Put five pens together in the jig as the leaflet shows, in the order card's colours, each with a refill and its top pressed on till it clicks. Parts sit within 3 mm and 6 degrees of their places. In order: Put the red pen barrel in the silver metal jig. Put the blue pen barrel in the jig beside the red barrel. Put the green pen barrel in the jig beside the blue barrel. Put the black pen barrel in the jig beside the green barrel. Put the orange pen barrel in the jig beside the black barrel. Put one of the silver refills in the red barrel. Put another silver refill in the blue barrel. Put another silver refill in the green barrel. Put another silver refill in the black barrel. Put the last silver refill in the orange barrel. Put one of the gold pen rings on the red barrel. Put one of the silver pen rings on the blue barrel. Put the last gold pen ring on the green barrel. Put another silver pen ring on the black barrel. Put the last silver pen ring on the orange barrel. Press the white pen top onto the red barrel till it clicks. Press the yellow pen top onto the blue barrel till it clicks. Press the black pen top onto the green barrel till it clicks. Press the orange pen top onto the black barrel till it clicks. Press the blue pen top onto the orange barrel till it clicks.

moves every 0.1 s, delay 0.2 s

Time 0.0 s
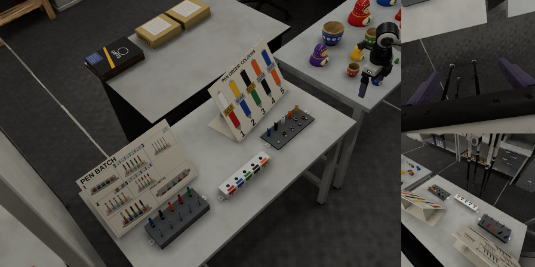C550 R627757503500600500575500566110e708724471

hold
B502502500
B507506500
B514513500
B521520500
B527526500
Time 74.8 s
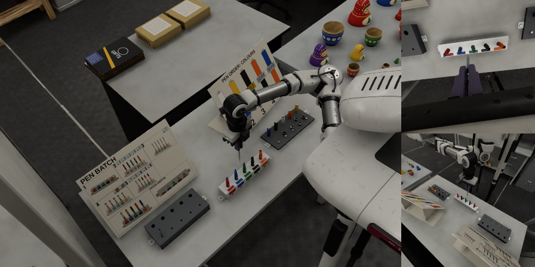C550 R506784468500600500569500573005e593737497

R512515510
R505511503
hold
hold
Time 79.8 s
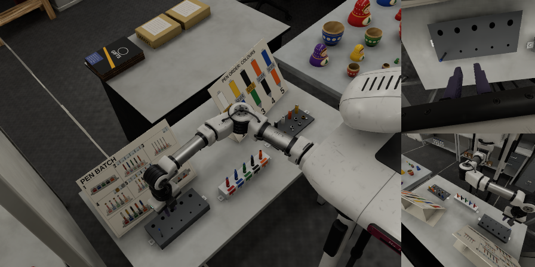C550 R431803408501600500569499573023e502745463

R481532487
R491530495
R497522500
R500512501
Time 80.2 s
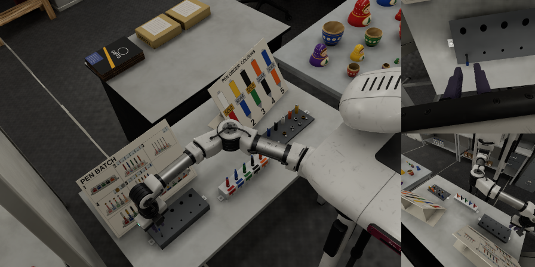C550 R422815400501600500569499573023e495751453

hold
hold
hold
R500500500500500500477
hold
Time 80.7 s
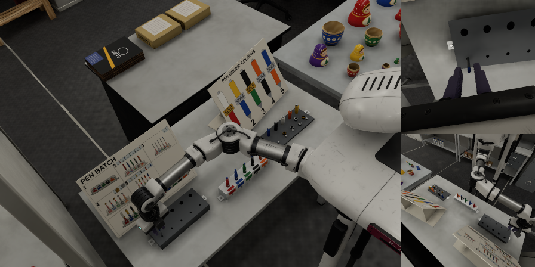C550 R422817401500600500569500573023e495752454

hold
hold
hold
hold
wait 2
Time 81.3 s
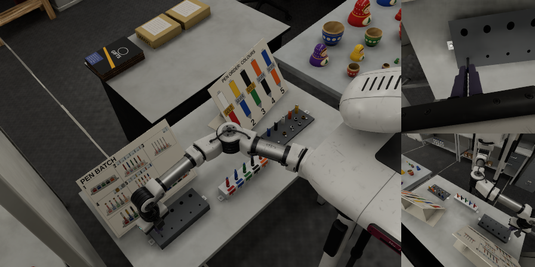C550 R422817401500600500569500573005e495752454

R500495500
R500486500
R500473500
R500462500
R506458505
R516461512
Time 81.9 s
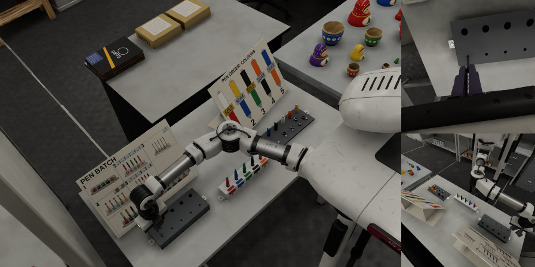C550 R422809401500600500569500573005e495747454

R527469521
R537478528
R542484533
R544489534
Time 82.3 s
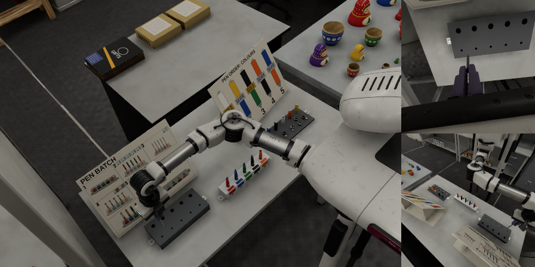C550 R430794407500600500569500573005e503740464

R545491535
R545493535
R546494535
R546494535
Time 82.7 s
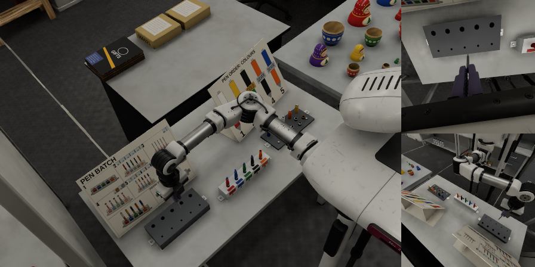C550 R448790421500600500569500573005e520737480

R546494535e549503527
R545494535
R545494535
R545493535
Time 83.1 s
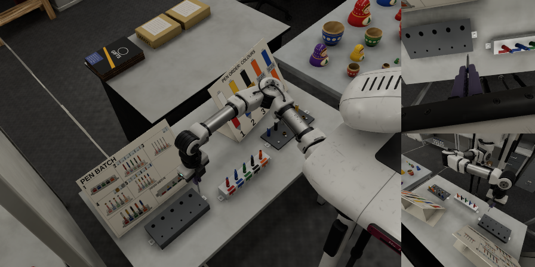C550 R468787438500600500569500573005e540737492

R546493535
R546494535
R545494535e561495504
R545493535e563487498
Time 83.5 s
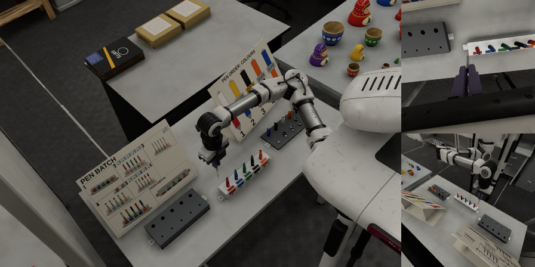C550 R484784451500600500569500573005e564738499

R545493535e562493495
R546494534e559504493
R545498534e558501488
R544502534e557493482
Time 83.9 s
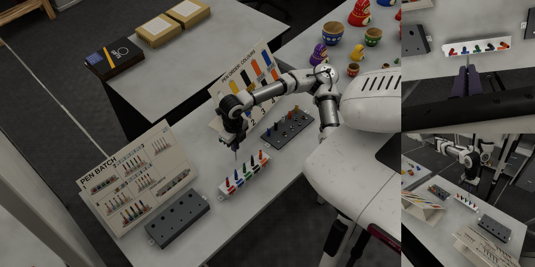C550 R505781468500600500569500573005e589737498

R539508530e549500483
R531516523e536512488
R519519516e523513493
R509517508e511510497
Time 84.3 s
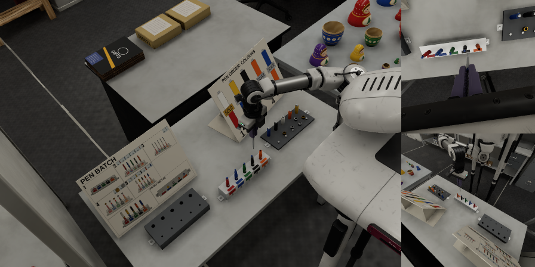C550 R520783479500600500569500573005e610738492

R503511502
R501505500
hold
hold
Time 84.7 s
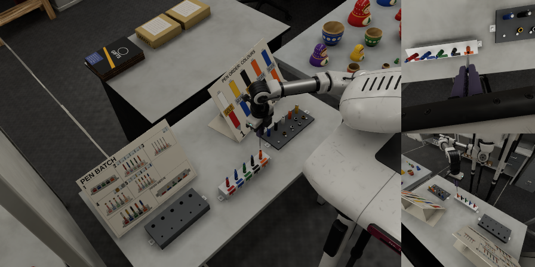C550 R523789482500600500569500573005e613741491

hold
R500506500
R500512500
R500516500
R500517500
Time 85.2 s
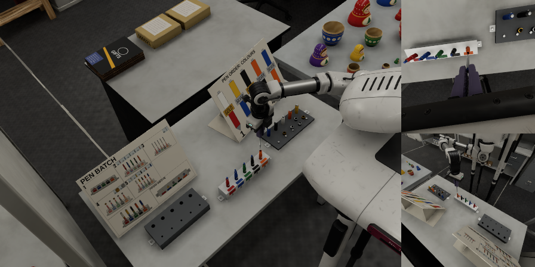C550 R523791482500600500569500573005e613742491

R500518500
R500520500
R500525500
R500528500
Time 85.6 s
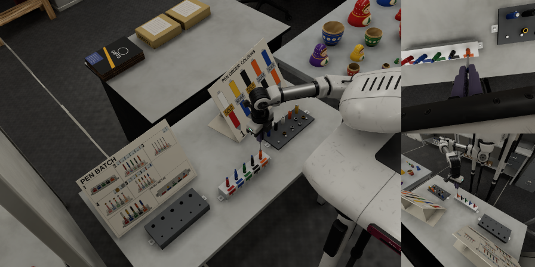C550 R523798482500600500569500573005e613746492

R500527501
R500523501
R500518500
R500513500
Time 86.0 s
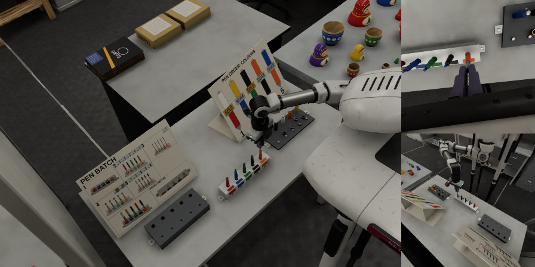C550 R523809483500600500569500573005e613751492

R500507500
hold
hold
R500500500500500500522
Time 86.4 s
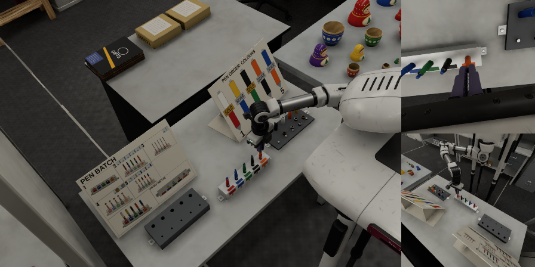C550 R523814482500600500569500573005e613753492

hold
hold
hold
hold
hold
